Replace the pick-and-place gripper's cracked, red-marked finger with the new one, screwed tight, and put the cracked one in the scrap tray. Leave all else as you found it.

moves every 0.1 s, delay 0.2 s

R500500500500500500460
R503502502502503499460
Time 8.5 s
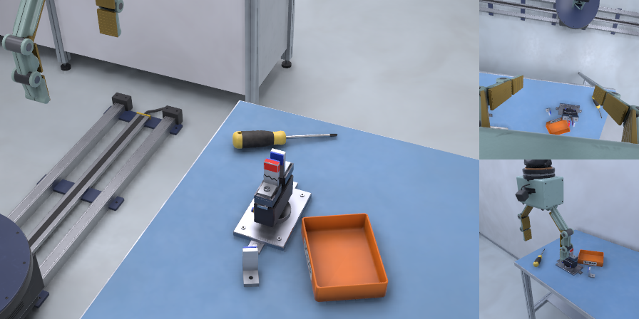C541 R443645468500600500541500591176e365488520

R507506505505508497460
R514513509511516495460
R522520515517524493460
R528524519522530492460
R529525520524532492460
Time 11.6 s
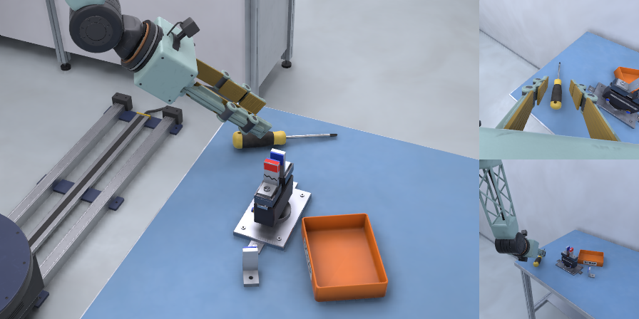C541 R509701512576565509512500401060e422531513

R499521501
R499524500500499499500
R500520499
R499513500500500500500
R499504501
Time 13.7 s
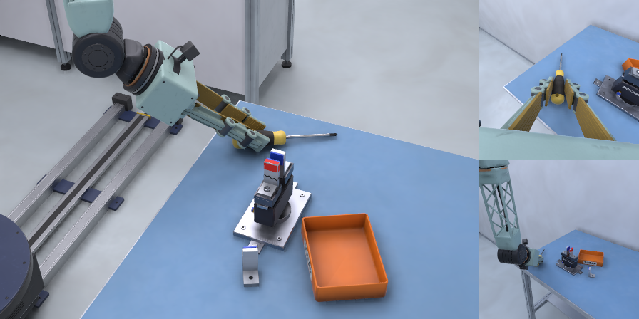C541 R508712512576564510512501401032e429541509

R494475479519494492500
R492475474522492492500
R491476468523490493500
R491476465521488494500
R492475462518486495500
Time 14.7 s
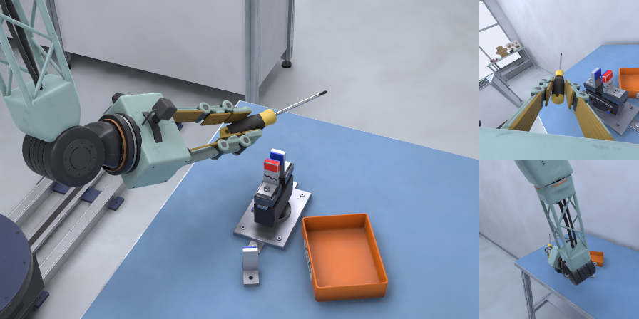C541 R503687483570534563544549424032e407550464

R504468459492484505500
R505466462489485507500
R506464465486486509500
R506461468483487512500
R506457471480488515500
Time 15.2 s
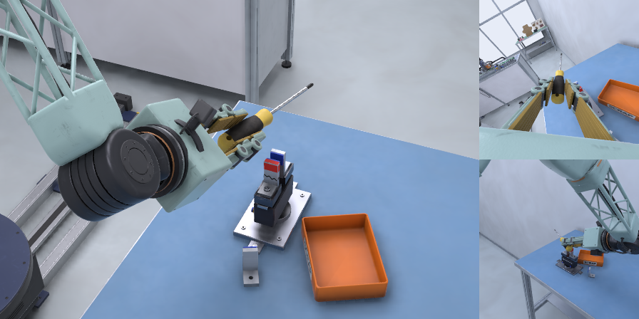C541 R503670460541546578563548439032e405555459

R506454477476490519500
R506453484472492522500
R506454493469496525500
R507457500467499527500
R508463509465503527500
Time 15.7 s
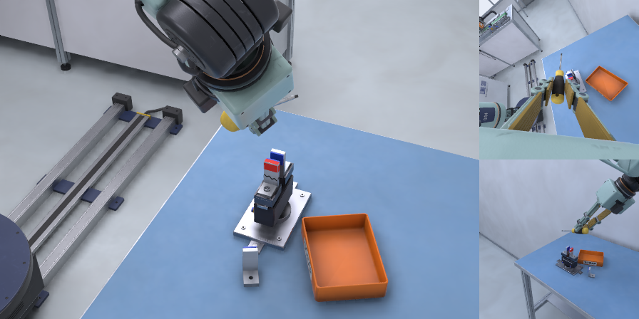C541 R506647446505581558561544433032e413551470

R508471515464505527500
R509484519467506524500
R510500519472506520500
R509514515480504516500
R508524512487502511500
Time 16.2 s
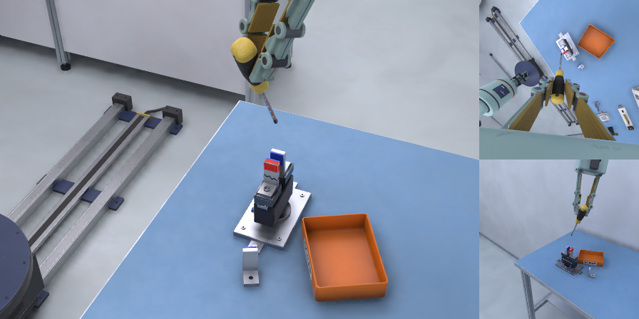C541 R509629450466594504538518409032e432553498

R508531509492502508500
R507531508495501506500
R508530507496500505500
R506528507496501505500
R504521505496501503500
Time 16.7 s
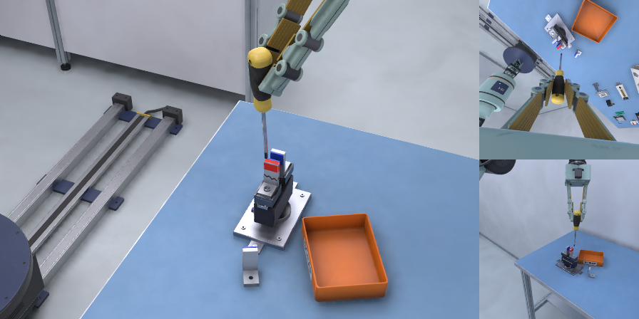C541 R514641456448584485531503405032e447571509

R503513503498500502500
R501505502
hold
hold
hold
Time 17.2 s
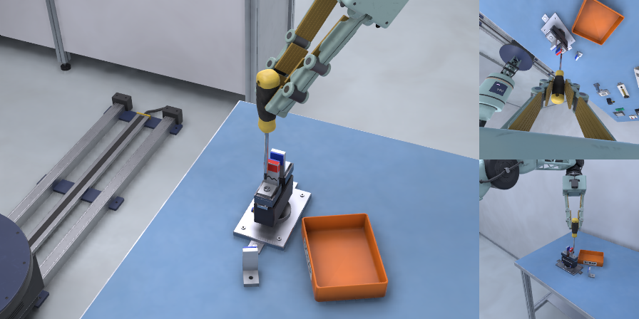C541 R516651458443580481531500405032e452582511

hold
R501504499
R502508499
R502510499
R501509500
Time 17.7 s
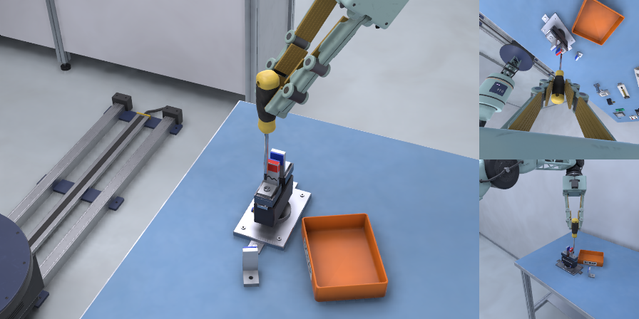C541 R516652458444581482531500405032e452582511

R501507500499500500500
R501505500
hold
hold
hold
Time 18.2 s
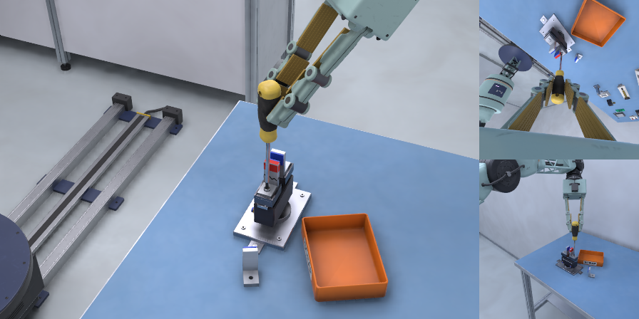C541 R517655458443580481530499405032e453584511

R500503499501500496500
R500502499503500493500
R498502499504500489500
R499501500506500486500
R498501500507500484500
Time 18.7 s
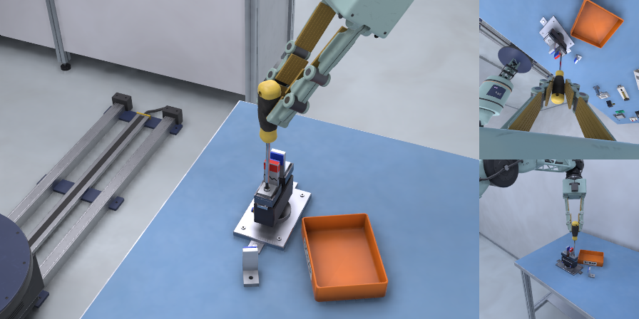C541 R516655458447583482531499405032e450578511

R500501500507500483500
R498500500508501483500
R498500500509501483500
R498500499509500483500
R498500500508500483500
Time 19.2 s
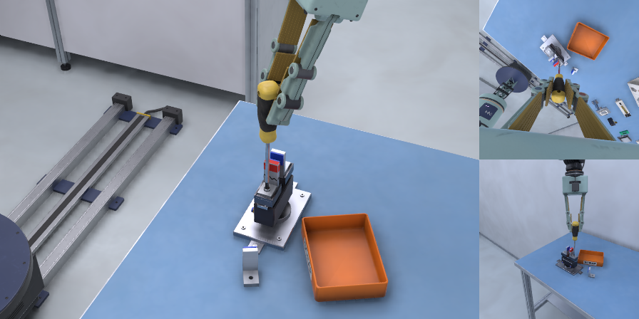C541 R515655458472595489531498405031e433546509

R499500500506501485500
R499500500505499489500
R499501500504486494500
R499502501502470497500
R500503502501462499500
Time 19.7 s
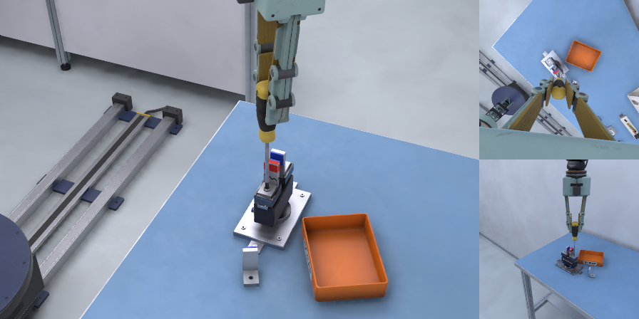C541 R514654457498600499531500405031e417528506

R500503503501460500500
R499503502501460500500
R498503502501460499500
R498503501501460500500
R498502501501459500500
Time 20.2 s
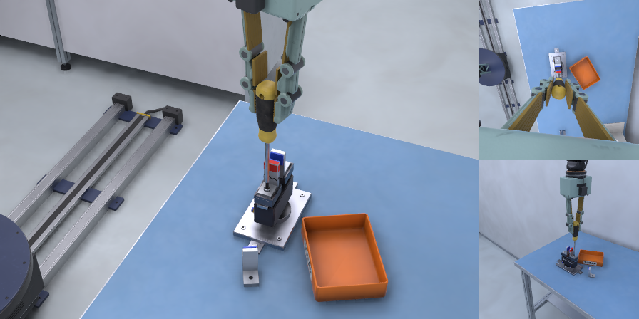C541 R513654458500600500583500445030e415526507

R498502501501459500500
R497502500500460500500
R498502500500460501500
R498502499500460501500
R498502499501460501500
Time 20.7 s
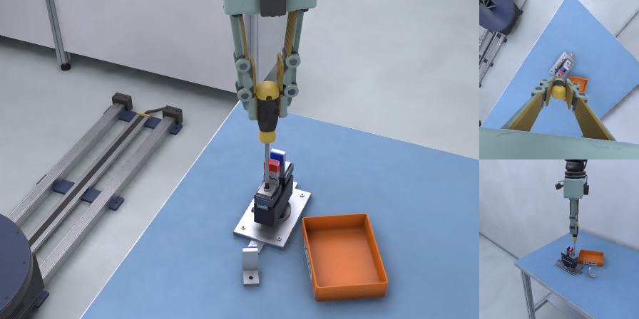C541 R512654458501600500598499518030e413524507

R498502498501460501500
R498502498500460501500
R499502498500460501500
R499502498500460501500
R499502497500460501500
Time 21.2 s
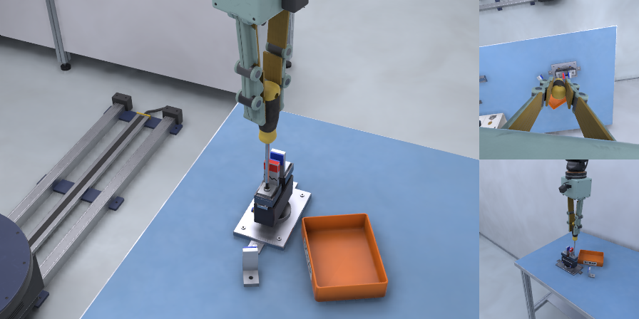C541 R511654458501600501558499581030e413524506

R499502497500460500500
R500502497500460500500
R501502497499460501500
R501502498499459501500
R501502498499460500500
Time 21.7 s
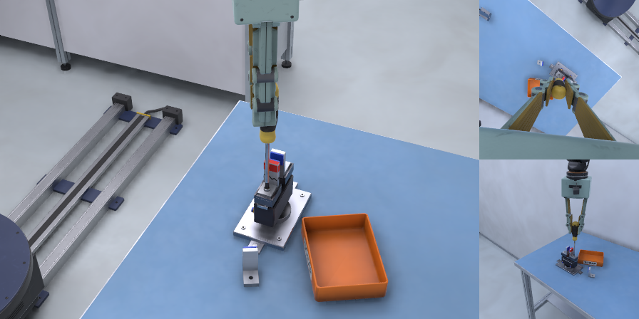C541 R511654456501600501486499599030e413524505

R501502497500460500500
R502502497500460500500
R502502498500460500500
R502502499499460500500
R503502500499460500500
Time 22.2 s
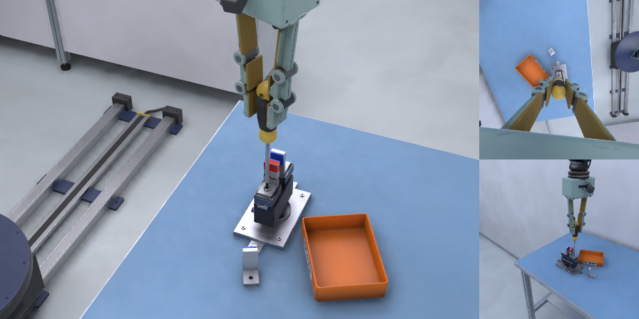C541 R511654455500600501421500561030e414526504

R503502499499465500500
R501502499500480499500
hold
hold
hold
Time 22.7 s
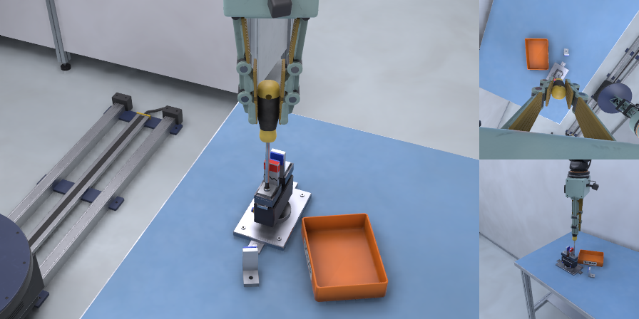C541 R512654455500600501400500503030e414527504

R501498501
R500495501500503500500
R499494501500517500500
R498496500500532500500
R498498500500539500500
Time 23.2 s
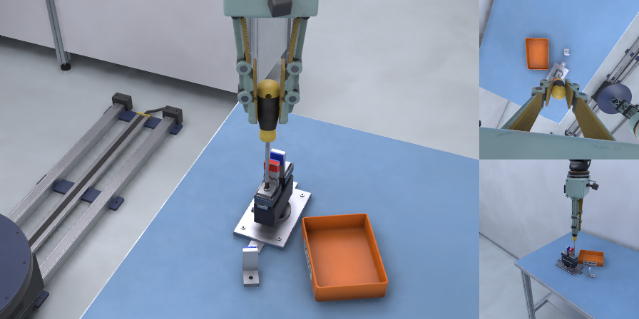C541 R513654455500600500400500504030e414526505

R499500500500540500500
R499499501500539501500
R499500501500538501500
R499500502500538500500
R499500502500539500500
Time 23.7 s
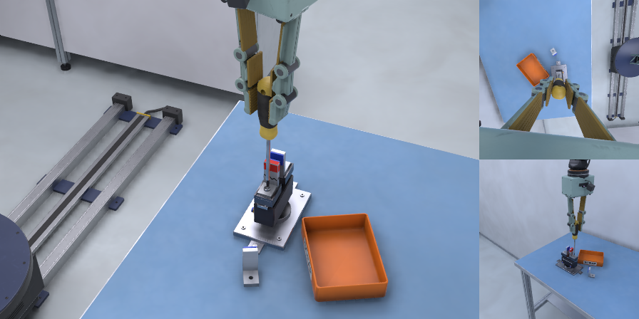C541 R512653455500600500426500568030e413525505

R499499502500539500500
R499499501500539500500
R499499502500539500500
R500500502501539500500
R501500502501539500500
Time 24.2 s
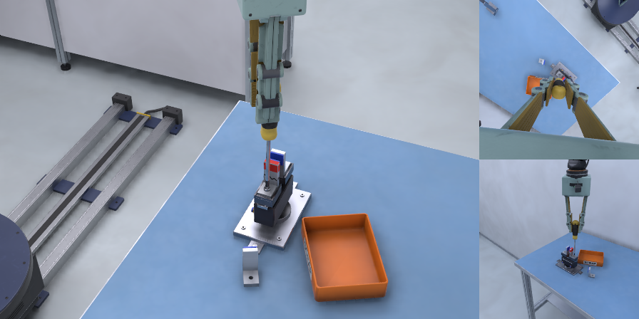C541 R511653456500600500492500600030e413524506

R501500501500539500500
R501500502500539500500
R501500502500538500500
R501499501500539500500
R501499501500539500500
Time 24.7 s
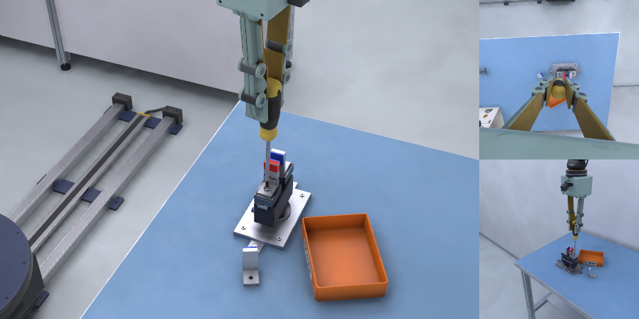C541 R511653457500600500562500578030e413524506

R502500501500539500500
R502500501500539500500
R502500501500539500500
R502500500500539500500
R502500500500538500500
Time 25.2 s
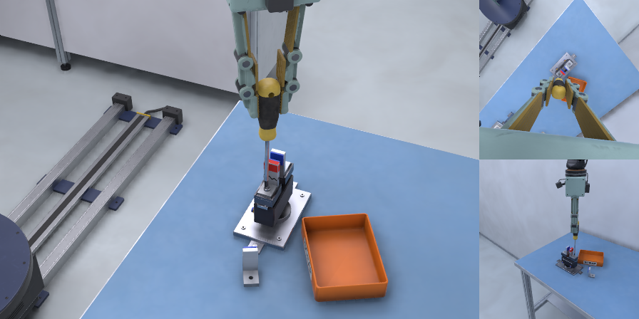C541 R512653458500600500599500514030e414525507

R502500500500538499500
R501500499500540499500
R501500499500540500500
R502500499500540500500
R501500499500540500500
